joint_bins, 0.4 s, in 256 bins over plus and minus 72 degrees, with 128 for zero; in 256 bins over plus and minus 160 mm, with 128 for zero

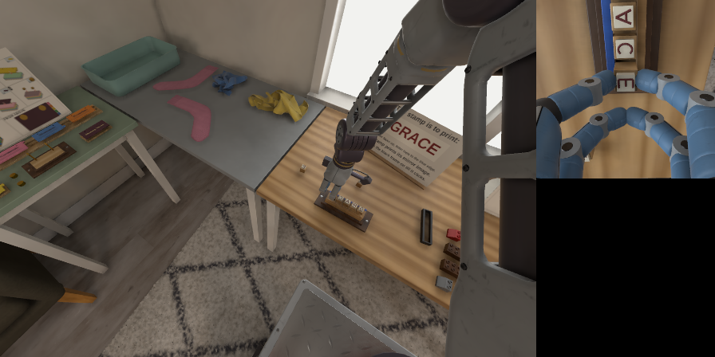R joints -33 48 113 0 19 -147, 660 273 73, 0 0 -100, -100 0 0, 14, tips 18 -14 146, 18 16 146, -18 6 143, -18 -5 143. Torso joints 491. Base. Camera 228 231 691, 47 32 -82, 57 -82 0

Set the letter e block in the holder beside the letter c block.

128 129 128 128 128 127 1 128 128 128 128 128 128 128 128 128 128 128 128 128 128 128 128
